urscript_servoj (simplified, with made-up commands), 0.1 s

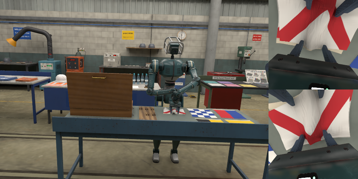R joints 18 8 -56 101 13 -100 61, 342 -7 5, 13 -1 -99, -6 -100 0, 64. L joints 69 2 -104 61 84 -71 -122, 448 -18 5, -13 0 -99, 6 100 0, 64. Torso joints 483. Base. Camera 2491 -476 663, -98 1 -20, 0 100 3
right: servoj([0.3188, 0.1444, -0.9828, 1.7606, 0.2332, -1.7451, 1.0683])
right: rq_move(106)
left: servoj([1.1991, 0.0337, -1.8192, 1.0612, 1.4729, -1.2344, -2.1293])
left: rq_move(106)
set_torso([0.483])
set_base([0.000, 0.000, 0.0000])

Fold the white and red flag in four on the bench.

right: servoj([0.3168, 0.1443, -0.9841, 1.7505, 0.2322, -1.7352, 1.0675])
right: rq_move(107)
left: servoj([1.1919, 0.0317, -1.8203, 1.0513, 1.4743, -1.2298, -2.1371])
set_base([0.000, 0.000, -0.0001])
